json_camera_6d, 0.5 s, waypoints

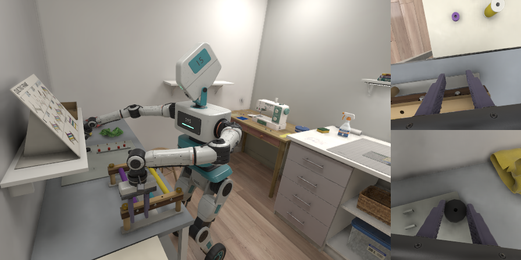R -901 125 1437, -69 69 21, -8 -35 93, 46. L -223 345 785, -7 94 35, -86 12 -49, 44. Base. Camera 709, 7 -93 -35
{"right": {"position": [-0.901, 0.125, 1.437], "rotation": [-0.717, -0.630, -0.298, -0.077, -0.354, 0.932], "gripper": 0.046}, "left": {"position": [-0.223, 0.345, 0.785], "rotation": [0.506, 0.331, -0.797, -0.860, 0.123, -0.495], "gripper": 0.044}, "base": [0.000, 0.000, 0.000]}

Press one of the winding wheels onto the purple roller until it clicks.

{"right": {"position": [-0.884, 0.096, 1.429], "rotation": [-0.752, -0.614, -0.238, -0.070, -0.285, 0.956], "gripper": 0.037}, "left": {"position": [-0.223, 0.345, 0.785], "rotation": [0.506, 0.331, -0.797, -0.860, 0.123, -0.495], "gripper": 0.004}, "base": [0.000, 0.000, 0.000]}
